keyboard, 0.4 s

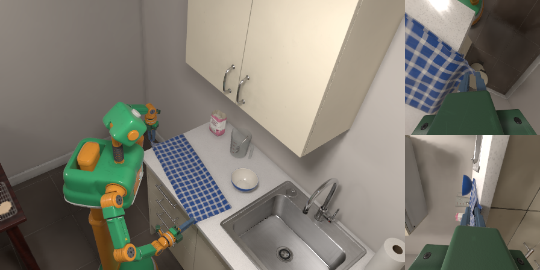R 54 1580 1019, 71 5 70, -3 100 -4, 9. L -201 1580 1588, 1 100 0, -94 1 35, 14. Camera 1597, 5 69 72, 100 -7 0

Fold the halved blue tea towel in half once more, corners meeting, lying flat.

R> z3 L> z12
